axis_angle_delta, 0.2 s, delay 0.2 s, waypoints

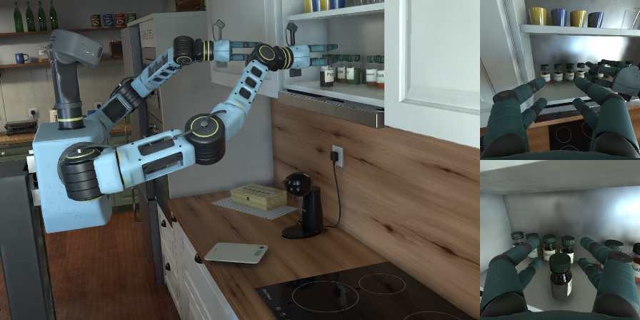R 759 -5 1624, 96 29 1, 29 -96 0, 59, tips 19 -38 131, 19 38 131, -19 37 131, -19 -37 131. L 615 154 1640, 98 -20 -7, -20 -98 1, 42, tips 19 29 131, 19 -29 131, -19 -29 131, -19 29 131. Camera 73 -1415 1687, 28 93 -22, 95 -30 -6

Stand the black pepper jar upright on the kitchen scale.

right position: -0.3 -0.1 0.2; gripper: 6.0; thumb: 0.0 -0.1 0.0; index: 0.0 0.1 0.0; middle: 0.0 0.0 0.0; ring: 0.0 0.0 0.0
left position: 0.0 0.0 0.1; rotation: 1.00 0.05 -0.07 0.1; gripper: 4.2; thumb: 0.0 0.0 0.0; index: 0.0 -0.1 0.0; middle: 0.0 -0.1 0.0; ring: 0.0 0.0 0.0
